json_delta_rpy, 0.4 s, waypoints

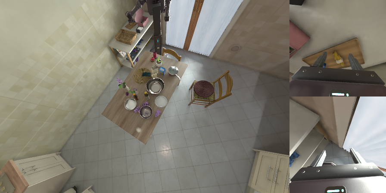R 401 -212 147, 53 5 -85, 9 -100 0, 80. L 361 559 95, 32 4 -95, -23 97 -4, 71. Base. Camera -2033 103 1544, 36 14 -92, -4 -99 -16

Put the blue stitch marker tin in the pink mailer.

{"right": {"position": {"x": -0.2, "y": -0.6, "z": 0.0}, "rotation": {"roll": 0.1, "pitch": -0.1, "yaw": 0.0}}, "left": {"position": {"x": 140.5, "y": -33.2, "z": 0.6}, "rotation": {"roll": 3.4, "pitch": -7.3, "yaw": -1.2}}, "base": {"forward": -0.1, "left": -0.2, "turn_left": 0.0}}
